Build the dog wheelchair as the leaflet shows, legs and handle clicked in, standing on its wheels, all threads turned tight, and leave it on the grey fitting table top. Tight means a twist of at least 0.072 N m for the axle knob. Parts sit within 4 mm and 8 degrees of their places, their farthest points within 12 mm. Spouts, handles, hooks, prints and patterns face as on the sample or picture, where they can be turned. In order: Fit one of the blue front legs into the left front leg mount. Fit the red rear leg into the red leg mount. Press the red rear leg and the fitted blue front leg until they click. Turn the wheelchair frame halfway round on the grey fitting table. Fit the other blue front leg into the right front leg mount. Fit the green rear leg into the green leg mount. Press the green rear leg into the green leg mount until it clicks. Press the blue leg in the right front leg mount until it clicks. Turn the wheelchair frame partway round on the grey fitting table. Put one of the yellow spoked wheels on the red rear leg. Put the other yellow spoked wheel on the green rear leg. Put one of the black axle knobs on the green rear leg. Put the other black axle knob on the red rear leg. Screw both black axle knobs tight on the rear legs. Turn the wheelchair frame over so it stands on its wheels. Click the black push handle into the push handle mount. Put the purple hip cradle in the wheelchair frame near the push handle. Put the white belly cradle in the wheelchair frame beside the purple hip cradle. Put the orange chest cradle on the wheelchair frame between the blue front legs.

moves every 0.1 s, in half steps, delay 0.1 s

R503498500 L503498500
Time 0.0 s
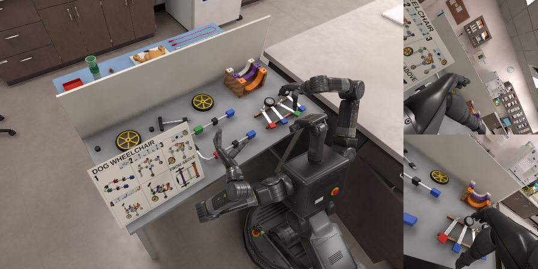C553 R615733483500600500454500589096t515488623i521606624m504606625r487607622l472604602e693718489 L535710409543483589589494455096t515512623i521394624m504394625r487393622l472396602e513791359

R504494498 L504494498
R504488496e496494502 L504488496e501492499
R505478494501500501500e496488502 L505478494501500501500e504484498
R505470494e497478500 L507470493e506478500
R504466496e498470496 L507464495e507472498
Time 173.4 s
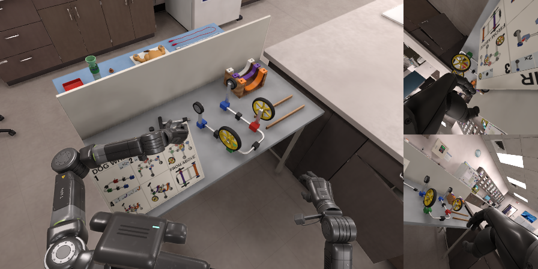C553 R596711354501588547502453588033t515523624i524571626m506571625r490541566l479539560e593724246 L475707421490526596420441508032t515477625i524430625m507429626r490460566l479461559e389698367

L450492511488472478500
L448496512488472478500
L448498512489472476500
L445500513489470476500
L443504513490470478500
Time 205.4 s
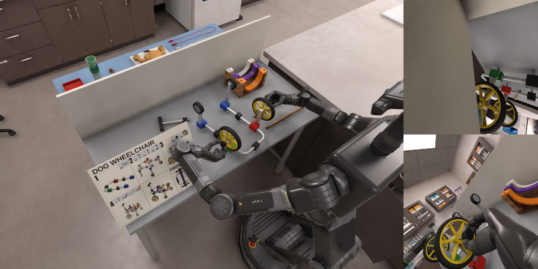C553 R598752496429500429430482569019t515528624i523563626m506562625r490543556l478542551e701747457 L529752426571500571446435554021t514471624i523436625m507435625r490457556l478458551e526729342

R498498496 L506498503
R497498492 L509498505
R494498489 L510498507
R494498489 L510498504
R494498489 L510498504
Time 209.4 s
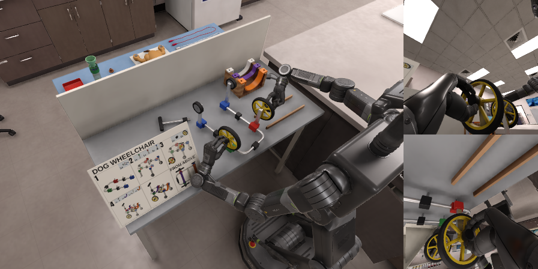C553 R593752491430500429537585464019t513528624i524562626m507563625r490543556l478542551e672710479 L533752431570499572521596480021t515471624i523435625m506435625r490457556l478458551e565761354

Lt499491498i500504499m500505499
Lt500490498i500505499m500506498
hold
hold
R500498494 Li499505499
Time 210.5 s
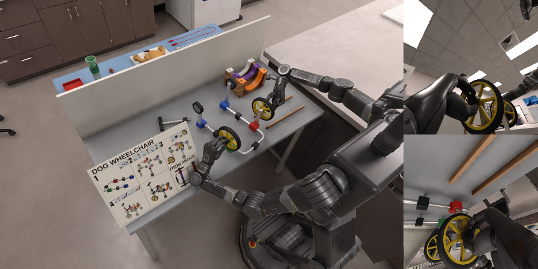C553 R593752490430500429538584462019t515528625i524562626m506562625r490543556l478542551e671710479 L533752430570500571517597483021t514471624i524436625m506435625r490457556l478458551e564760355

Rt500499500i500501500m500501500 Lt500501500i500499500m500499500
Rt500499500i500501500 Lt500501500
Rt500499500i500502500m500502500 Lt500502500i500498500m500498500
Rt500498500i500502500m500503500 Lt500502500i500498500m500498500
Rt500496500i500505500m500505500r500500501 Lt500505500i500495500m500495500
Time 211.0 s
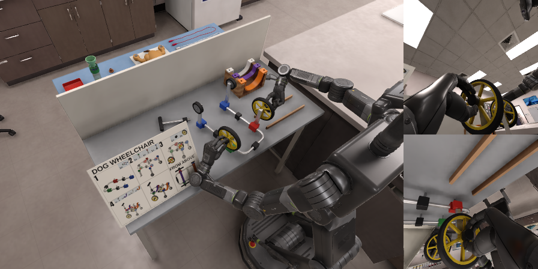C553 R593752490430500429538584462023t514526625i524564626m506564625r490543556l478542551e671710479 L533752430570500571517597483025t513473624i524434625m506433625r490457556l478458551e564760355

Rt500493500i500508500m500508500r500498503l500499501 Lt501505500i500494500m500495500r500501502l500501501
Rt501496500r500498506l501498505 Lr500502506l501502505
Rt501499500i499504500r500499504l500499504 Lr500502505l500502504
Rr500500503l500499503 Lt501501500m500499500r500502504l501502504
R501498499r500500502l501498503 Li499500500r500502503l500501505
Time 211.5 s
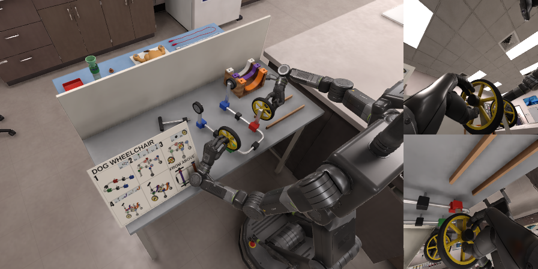C553 R593752490430500429538584462036t515521625i524572626m506572625r490541561l478540555e671710479 L533752430570500571517597483035t514478624i524428625m506428625r490459561l478460555e564760355

R501498499501500501500 L501498499499500499500r500501503
R501498499509500511500r500500502l501499503 L501498499485500487500
R501498499519500520500r500500502 L501498499469500469500r500500502
R504496498533500532500r500500502e566496511 L503498497449500449500r500500502e539526436
R504496498545500543500r500500502l500501501 L503496497433500434500
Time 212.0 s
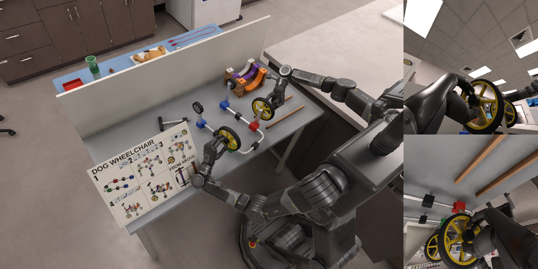C553 R592752490430500429529591471036t515521625i523572626m506572625r490541564l479538558e676710480 L533752431570500571532589468036t515479624i523428625m506428625r490461565l478461559e567762351

R504496498549500547500 L503496497426500427500r500499501
R501496499550500549500 L501498499424498426500
R500498500545502546500 L499500499429498430500e469476391
R500500500542502543500 L499498499434498432500
R501500499542500540500 L501498499437498435500
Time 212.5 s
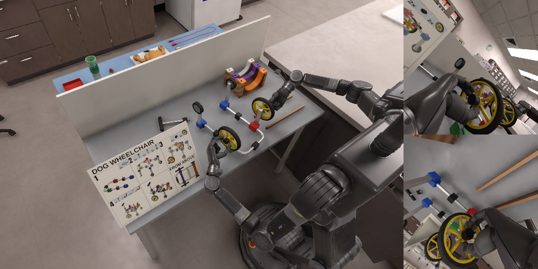C553 R593752490430499429486598513036t515521625i523572626m506572625r490541566l479539559e696713480 L534752430571501571570517430036t515479624i523428625m506428625r490460566l478461560e570763325

R501498499540500539500e540522485 L501498499438500438500
R501498499539502538500 L501496499439500439500
R500498500540502539500 L500496500438500438500
R503500500542500540500 L500498500435500435500
R503500500543500545500 L499498499430498431500
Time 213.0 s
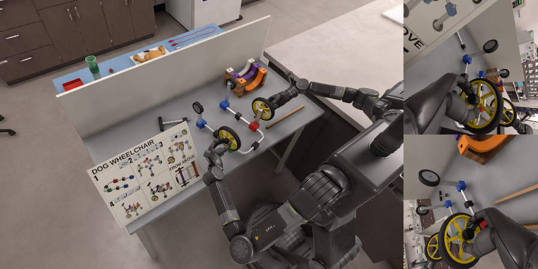C553 R593752490430500429454575546036t515521625i523572626m506572625r490541566l479539559e706720475 L534752430571500571557441443036t515479624i523428625m506428625r490460566l478461560e544742308

R501500499546500547500 L499498499426498427500
R501498499548500549500 L499498499424500426500
R501498499548500549500e491568454 L500498500426500424500
R500500500548500549500 L501498501426500424500
R501500499550500549500 L501496501424502423500
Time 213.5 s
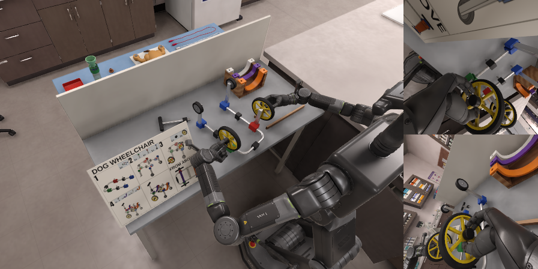C553 R593752490430500429431524568036t515521625i523572626m506572625r490541566l479539559e708736465 L533753430570500572498400501036t515479624i523428625m506428625r490460566l478461560e529728320

R503500497550502549500 L504496501424502423500
R501498499549502550500 L504496501426502424500
R501498501539500541500 L503496503439502439500
R502498504524500524500 L500494503461502462500
R501498501513500512500 L501496501482500481500
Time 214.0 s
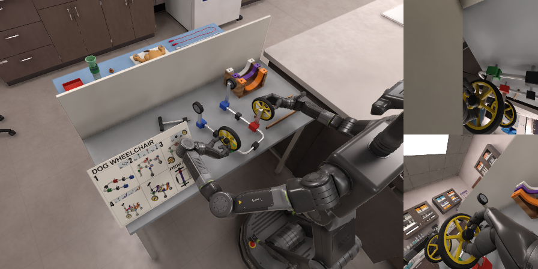C553 R593752491429499429433468567036t515521625i523572626m506572625r490541566l479539559e696751453 L533752430570501571444439556036t515479624i523428625m506428625r490460566l478461560e526728343

L503496500495500493500
hold
hold
hold
hold
R503498500
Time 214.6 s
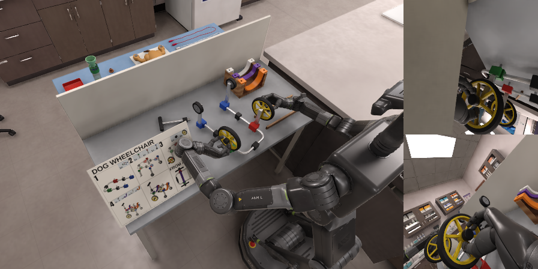C553 R593752491429500429434463566036t515521625i523572626m506572625r490541566l479539559e693751453 L533752431570500571441444558036t515479624i523428625m506428625r490460566l478461560e526728346

R503498503
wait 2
R503498500t500502500i500498500 Lm500501500
Rt500506500i500494500m500495500 Lt500495500i500504500m500505500
Ri500494500
Rt500506500i500493500m500495500 Li500505500m500505500
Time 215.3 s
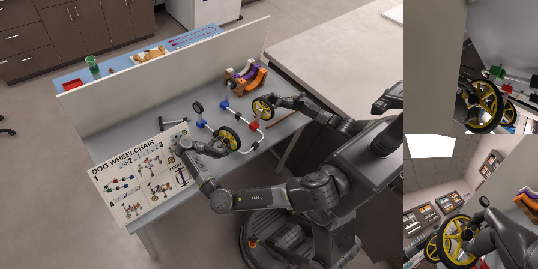C553 R593752491429500429434463566030t515524625i524569626m506570625r490541566l479539559e693751453 L533752431570500571441444558032t515477624i523430625m506430625r490460566l478461560e526728346

Rt500500499i500493500m500495500 Lt500496500i500505500m500505500
Ri500493499m500495500 Lt500496500i500505500m500505500
Ri500498499m500495500 Lt500496500i501500500m500500499
Rm500495500 Lt500498499i500501499m500501499
Rm500495500 Lt501493498i499503499m500504498r500500498l501500499
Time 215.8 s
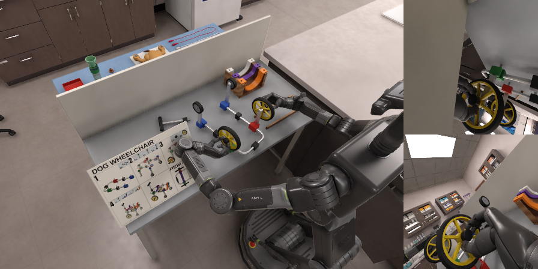C553 R593752491429500429434463566024t515524624i524563626m506562625r490541566l479539559e693751453 L533752431570500571441444558024t515473625i524434626m506434625r490460566l478461560e526728346

Rm500495500 Lt501488497i499507499m500507498r500500497l501500497
Rt500505500i500497500m500499499 Lt501487497i499507499m500507498
Rt501510498i499495498m500497497r500500498l500500498 Li499507498m500507498r500500497
Rt501513497i499494498m500496497r500500497 Lt501487497i499507498r500500497l501499497
R503498500493500493500i499494498m500495497l501500497 L503498497510500512500t501487496
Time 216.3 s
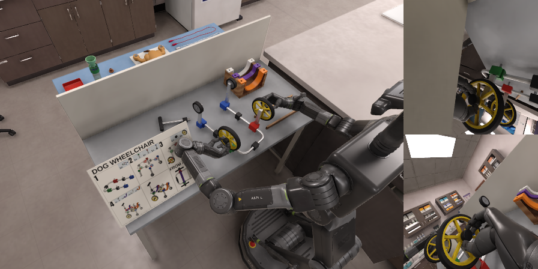C553 R593752491429500429434463566021t515525624i524563625m506560625r490541565l479539558e693751453 L533752431570500571441444558021t515471624i524435625m506436625r490460562l479461557e526728346

R503498500482500481500t501513497i499492498m500493498r500500497 L501498499528500528500r500500497
R503496500467500468500t501514497r500500497l501501497 L501498499550500549500r500500497l500500498
R503496500455500457500 L501498499567500566500
R503496500448500450500r500500497l500500498 L501498499576498577500
R503496500447500449500t503514496l500500498 L501498499579498580500r500499498l500499498
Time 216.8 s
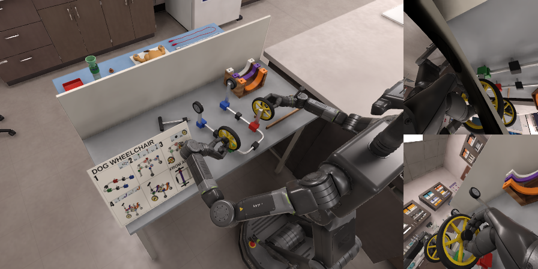C553 R593752491430500429429501570020t514526624i524562625m506560625r490541561l479540554e701747456 L533752431570500571472408528021t515471624i524436625m507436625r490460558l479460553e526728335

R501496499448500447500e534420561 L500498497579500580500
R501496499448500447500m499493497r500501497l500501498 L501498499580500578500
R503496500447500449500 L501498499579500577500r499499499l500499499
R501496501448500450500 L501498499579500577500
R501496501452500451500 L501496499574498573500
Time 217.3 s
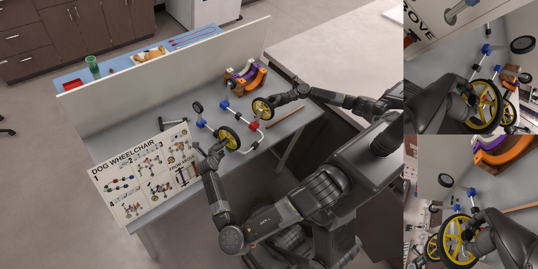C553 R593752491430499429445564554020t514526624i524562625m506560625r490541557l479541552e708728470 L533752431571500570541419459021t515471624i524436625m507436625r490459556l478459551e533731313

R503496500455500457500t504514497r499501499l500501499 L500496497568498565500i499507498r500498499
R501496499457500458500e466458526 L500498497562498562500
R501496499458500460500 L499498499561498561500
R501494501460500461500 L501498499562498562500
R501496501458498460500 L501498499562500562500
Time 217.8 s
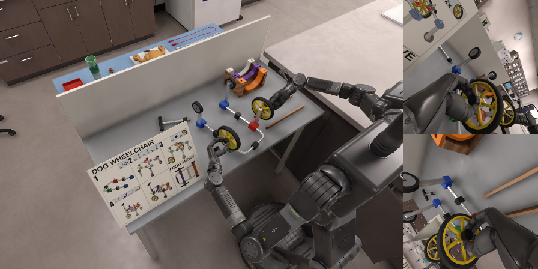C553 R593752491429500429479595521019t515527624i524563625m505560625r490542556l478542551e701716478 L533752431571500571570490430021t515471624i524436625m507435625r490457556l478458551e557753313

R501496501455498457500t502513497i498490497r500501500 L501496499567500566500
R500498500454500455500 L500498497570500569500
R501498499451500453500 L500498497574500573500
R501498499450500451500 L500496497576500577500
R501498499457498458500 L500496497565500565500
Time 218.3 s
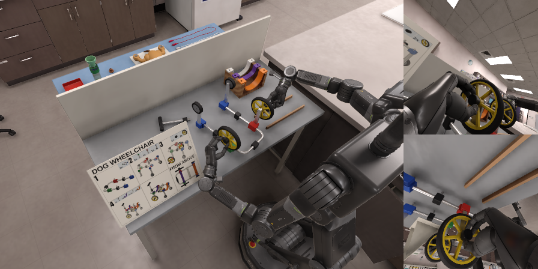C553 R593752491429500429524594475020t515526624i524563625m505559625r490543556l478542551e679711480 L533752431570500571545578456021t515471624i524436625m507436625r490457555l478458551e571765344

R501498496469498469500 L500496497550500549500
R503498494482500484500 L500496497528500528500
R503498497494500495500
hold
L501496496500502503500
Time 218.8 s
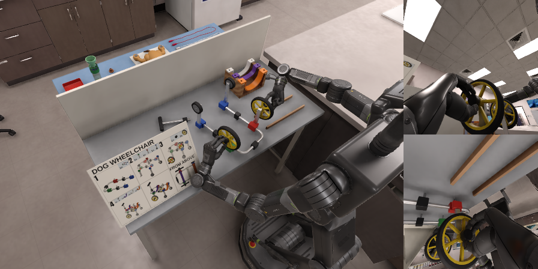C553 R593752491430500429538584462019t515526624i524562625m505559625r490543556l478542551e670711478 L533752431570499572526594476021t515472624i524436625m507436625r490457555l478458551e566762353

hold
Lt503486497
Rt501511497i499494498m500496498 Lt502489498i499505499m500505499
Rt500504499i500498499m500499499 Lt500496499i500502499m500502499
Rt500499500i500501500m500501500 Lt499500500i500499500m500499500
Rt500499500i500501500m500501500 Lt500501500i500499500m500498500
Rt500498500i500502500m500502500 Lt500501500i500498500m500498500
Rt500498500i500503500m500502500 Lt500502500i500497500m500497500
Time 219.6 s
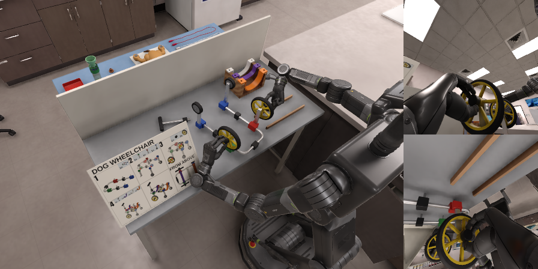C553 R593752491430500429538584462023t515524624i524564625m505560625r490543556l478542551e669711478 L533752431570500571525594476025t515474624i524435625m507434626r490457555l478458551e565762353

Rt500495500i500507500m500508500r500499501l500499501 Lt500505500i500494500m500494500r500501501l500501501
Rt500495500i500507500m500511500r500500503 Lt500505500m500494500r500501502
Rt500497500r500499504l501498505 Lt500503500i500496500r500501505l500501504
Rt500501500m501505500r500497504l501499504 Lr500501504l500501504
R503498497501500501500i500501500r500498506 L501498499497500497500r500502507l501501506
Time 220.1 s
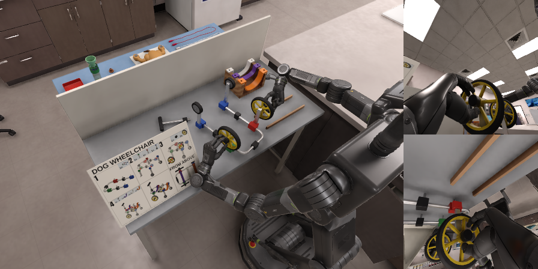C553 R593752491430500429538584462037t515519624i524571625m506572625r490542559l478540554e669711478 L533752431570500571525594476036t515479624i524428625m507428625r490458559l478460553e565762353

R501498499515500513500l500500502 L503498500481500483500r500500504
R503498500528500528500r500500504e564496513 L504498498464500465500r500499503l501501504
R504498498545500543500l500500502 L504498498445500447500r500500502l500500502
R506498497555500555500r500500502 L503496497432500432500
R503496497559500559500l500500502 L501496496426498427500e509500395
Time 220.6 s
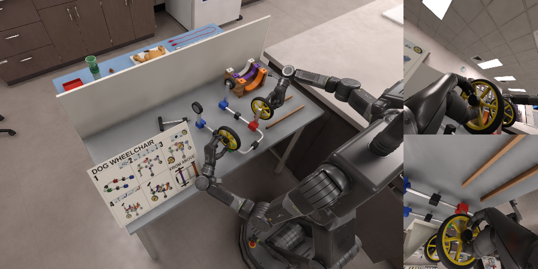C553 R593752491430500429515598485036t515521624i524572625m506572625r490540565l478540557e681711480 L533752431571501571550570449036t515479624i524428625m507428625r490459565l479461559e571765344

R501496499557502557500 L501498499427498428500r500501501
R500498500555502553500 L499498499433498431500r500500501
R500500500550502549500l501500501 L499498499439498436500
R500498500548500549500e546530479 L499498499441500441500
R500498500546500547500 L500498500441500441500
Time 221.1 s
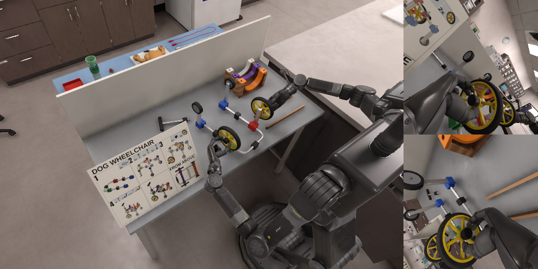C553 R593752491430500429467588533036t515521624i524572625m506572625r490540566l478539559e702718477 L533752431570500571571490430036t515479624i524428625m507428625r490460566l478461559e564759318

R501498499547502546500 L500498500441500441500e392404461
R501498499551502551500 L500498500435500435500
R501498499557500557500 L500498500429500430500
R501500499561500561500 L499498499423498424500
R501500501561500561500 L499498499421498423500
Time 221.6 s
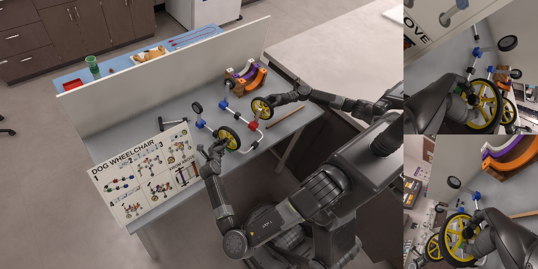C553 R593752491430500429434539565036t515521624i524572625m506572625r490540566l479539559e708732468 L533752431571500571541419458036t515479624i524428625m507428625r490460566l478461559e537735311

R503502500561500561500 L499498499421500423500
R501502499561500561500 L500498500424500423500
R500500500549500550500e433538469 L503496500438500438500
R496500504533498532500 L504496501461500462500
R497496506518498516500 L504496501482500481500
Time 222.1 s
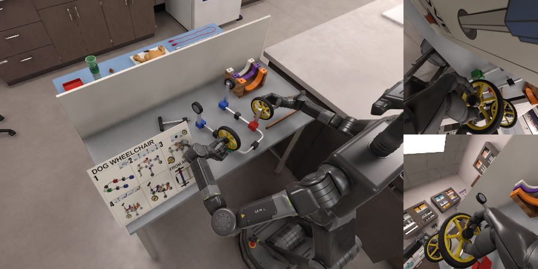C553 R593752492430500429432470567036t515521624i524572625m506572625r490540566l479539559e695750454 L532752430570501572481404520036t515479624i524428625m507428625r490460566l478461559e527728327

hold
hold
L506498500500500500500
hold
Rt500501500i500499500m500499500 Lt500499500m500501500
